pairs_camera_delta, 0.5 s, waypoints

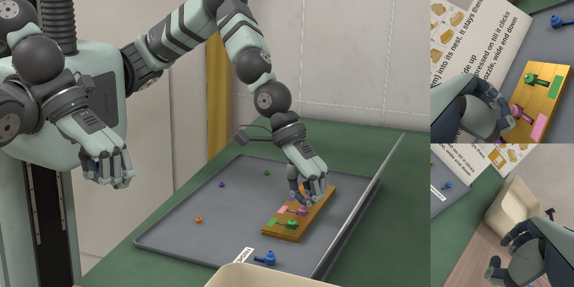R -153 63 871, 2 93 37, 83 18 -52, 10, tips 14 23 90, 14 56 92, 6 36 62, -8 34 55. L 163 111 1120, 2 93 37, -66 -27 70, 0, tips 15 -34 90, 16 -44 92, 5 -36 62, -9 -34 56. Base. Camera 549, -1 -93 -36

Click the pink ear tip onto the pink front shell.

R: position x=+0 y=-1 z=+0 grip=+1 thumb thumb_x=+0 thumb_y=+0 thumb_z=+0 index index_x=+0 index_y=+0 index_z=+0 middle middle_x=+0 middle_y=+0 middle_z=-1 ring ring_x=+0 ring_y=+0 ring_z=+0 | L: position x=-2 y=+15 z=+10 rotation rx=-0.2 ry=-0.2 rz=+0.4 thumb thumb_x=+2 thumb_y=-13 thumb_z=-8 index index_x=+2 index_y=+13 index_z=-8 middle middle_x=+0 middle_y=+0 middle_z=-4 ring ring_x=+0 ring_y=+0 ring_z=-3 | base forward=+0 left=+0 turn_left=+0.0
